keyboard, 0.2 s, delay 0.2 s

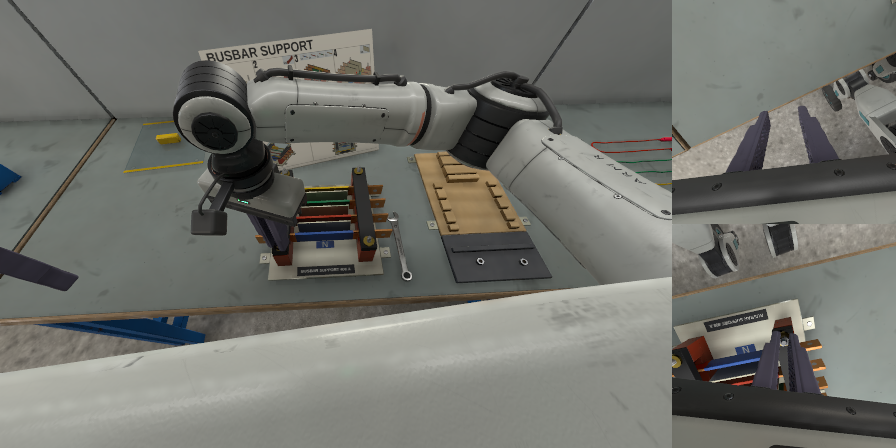R -108 384 202, 0 100 0, -95 0 30, 12. L -419 328 115, 0 100 0, 97 0 -26, 41. Base. Camera 469, 0 85 53, 100 0 0

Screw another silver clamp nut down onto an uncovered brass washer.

R> r1 e3 z15
